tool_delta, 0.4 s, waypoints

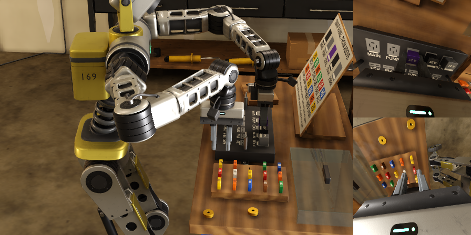R 115 765 1328, 0 100 0, -99 0 11, 26. L 275 850 1633, 0 100 0, -11 0 -99, 27. Base. Camera 913, 0 46 89, 100 0 0

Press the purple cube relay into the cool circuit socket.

R500500500 L500500509500500500473 B500500500
